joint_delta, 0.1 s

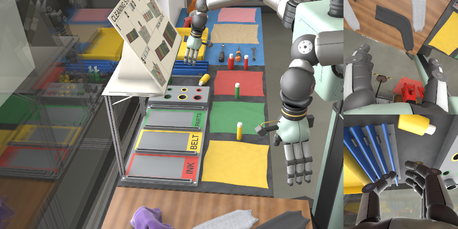R joints 98 91 -113 78 -61 2 7, 421 -701 110, 23 -7 -97, 32 95 1, 20, tips 0 -19 145, 23 18 146, 0 18 147, -23 18 146. L joints 2 131 8 124 -71 38 -138, 379 410 376, 0 0 -100, 0 -100 0, 126, tips 0 76 145, 23 -74 147, 0 -74 147, -23 -74 147. Torso joints 777. Base. Camera 765 1136 1097, -10 -81 -58, -98 17 -7

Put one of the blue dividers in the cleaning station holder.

R467504478480558520485501t500499500i500500500m500500500r500500500 B500500500
